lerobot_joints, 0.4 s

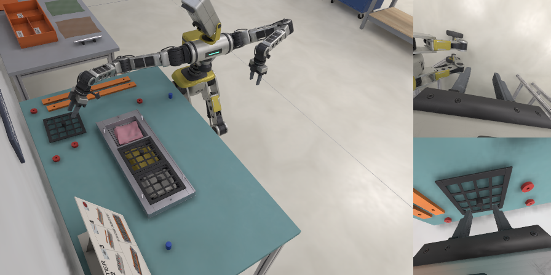R joints 114 120 -87 68 51 -80 -147, 74 -841 97, 0 -54 -84, 100 0 0, 46. L joints 128 48 -110 126 -64 84 -18, 329 164 142, 0 0 -100, 100 1 0, 50. Torso joints 351. Base. Camera 1411 -1012 1267, -53 43 -73, 54 83 9
{"right_j1.pos": 114.5, "right_j2.pos": 119.7, "right_j3.pos": -86.8, "right_j4.pos": 68.1, "right_j5.pos": 50.9, "right_j6.pos": -80.4, "right_j7.pos": -146.6, "right_grip.pos": 42, "left_j1.pos": 128.4, "left_j2.pos": 48.2, "left_j3.pos": -109.8, "left_j4.pos": 125.6, "left_j5.pos": -64.2, "left_j6.pos": 84.0, "left_j7.pos": -18.1, "left_grip.pos": 45, "t1.pos": 351.3, "forward.pos": 0.0, "left.pos": 0.0, "turn_left.pos": 0.0}

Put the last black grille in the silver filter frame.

{"right_j1.pos": 115.4, "right_j2.pos": 118.8, "right_j3.pos": -88.0, "right_j4.pos": 62.5, "right_j5.pos": 51.1, "right_j6.pos": -76.7, "right_j7.pos": -150.0, "right_grip.pos": 42, "left_j1.pos": 128.4, "left_j2.pos": 48.2, "left_j3.pos": -109.8, "left_j4.pos": 125.5, "left_j5.pos": -64.1, "left_j6.pos": 84.0, "left_j7.pos": -18.1, "left_grip.pos": 45, "t1.pos": 351.1, "forward.pos": 0.2, "left.pos": 0.0, "turn_left.pos": 0.0}
